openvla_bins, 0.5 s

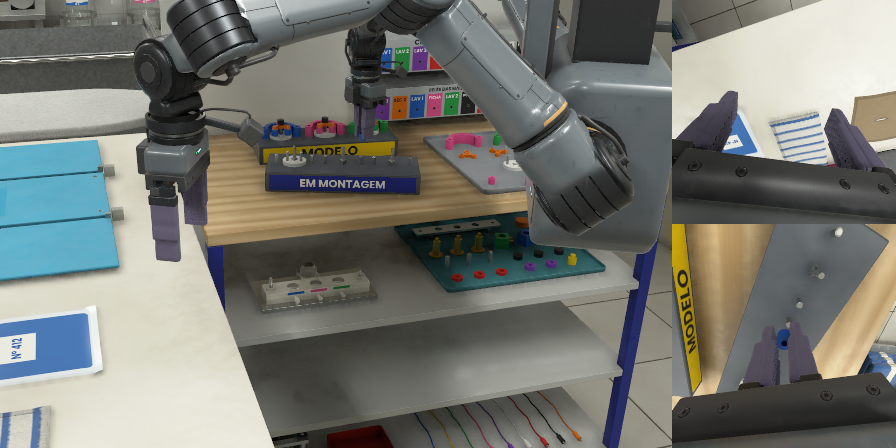R 64 -209 1992, -2 91 42, 57 36 -74, 15. L -189 10 1076, -2 91 42, -17 41 -90, 94. Base. Camera 770, 2 -91 -42

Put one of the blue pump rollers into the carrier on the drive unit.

32 130 120 128 143 134 30 128 128 128 128 128 128 255 128 128 128
